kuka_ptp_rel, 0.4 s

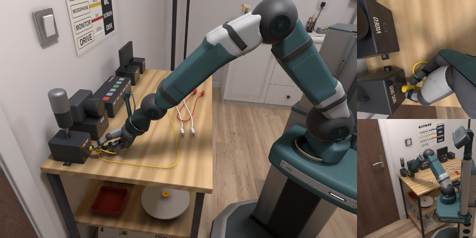R joints 46 36 102 3 148, 531 -476 41, 86 -42 -30, -41 -19 -89, 5, tips 14 31 124, 16 58 126, 7 45 63. Torso joints 480. Base. Camera 750 78 525, -60 -58 -55, -72 69 5

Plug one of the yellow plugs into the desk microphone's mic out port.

PTP_REL {A1 -0.28, A2 -1.40, A3 3.08, A4 -1.66, A5 0.22}
GRIP(12.9)
SET_thumb({thumb_x 0.9, thumb_y -1.9, thumb_z 0.1})
SET_index({index_x -0.5, index_y 6.1, index_z -1.1})
SET_middle({middle_x -0.9, middle_y -1.3, middle_z 9.8})
